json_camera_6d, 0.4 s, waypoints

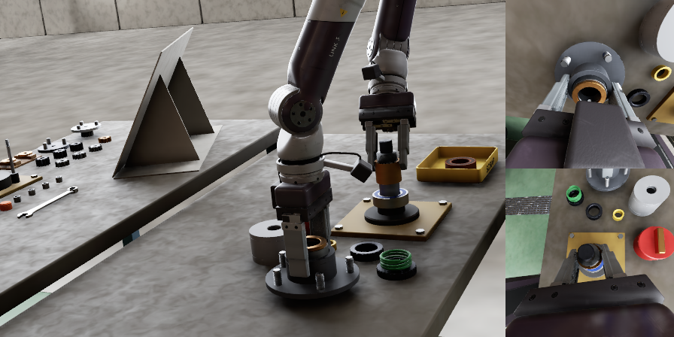R 233 -12 1458, -7 92 -39, -96 5 29, 43. L 85 131 1243, 12 96 27, 44 -29 85, 74. Base. Camera 520, -12 -96 -27
{"right": {"position": [0.233, -0.012, 1.458], "rotation": [-0.287, -0.389, -0.876, -0.956, 0.051, 0.290], "gripper": 0.043}, "left": {"position": [0.085, 0.131, 1.243], "rotation": [-0.889, -0.022, 0.458, 0.443, -0.294, 0.847], "gripper": 0.074}, "base": [0.000, 0.000, 0.000]}

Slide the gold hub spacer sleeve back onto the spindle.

{"right": {"position": [0.236, 0.009, 1.464], "rotation": [-0.286, -0.390, -0.875, -0.955, 0.047, 0.291], "gripper": 0.032}, "left": {"position": [0.085, 0.124, 1.242], "rotation": [-0.890, -0.021, 0.455, 0.440, -0.295, 0.848], "gripper": 0.063}, "base": [0.000, 0.000, 0.000]}
